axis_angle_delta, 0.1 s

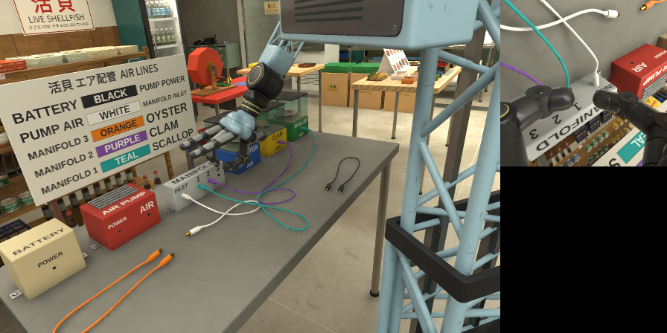R 517 306 127, -10 59 -80, -34 74 58, 20, tips 0 -22 158, 30 125 157, 0 20 160, -30 125 157. Base. Camera -368 441 517, 89 -22 -41, -28 -96 -8

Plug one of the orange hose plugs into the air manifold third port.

position: -3.0 2.6 1.5; rotation: -0.39 -0.12 -0.91 9.9; gripper: 2.0; thumb: 0.0 0.0 0.0; index: 0.0 -0.1 0.1; middle: 0.0 0.0 0.0; ring: 0.0 -0.1 0.1
base: 0.0 0.0 0.0
